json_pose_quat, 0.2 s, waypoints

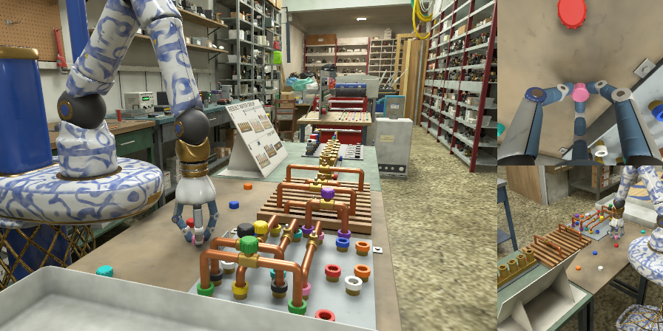R 404 -68 -12, 1 0 -100, 100 1 1, 20, tips 0 -18 146, 16 9 146, -15 9 146. Base. Camera 738 -719 338, -30 92 -24, 95 31 -1
{"arm": {"position": [0.404, -0.068, -0.012], "rotation": [0.001, 0.705, 0.709, 0.003], "gripper": 0.020, "thumb": [0.000, -0.018, 0.146], "index": [0.016, 0.009, 0.146], "middle": [-0.015, 0.009, 0.146]}, "base": [0.000, 0.000, 0.000]}

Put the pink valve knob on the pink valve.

{"arm": {"position": [0.404, -0.067, 0.004], "rotation": [0.001, 0.705, 0.709, 0.000], "gripper": 0.006, "thumb": [0.000, -0.004, 0.139], "index": [-0.003, -0.002, 0.135], "middle": [0.003, -0.002, 0.135]}}
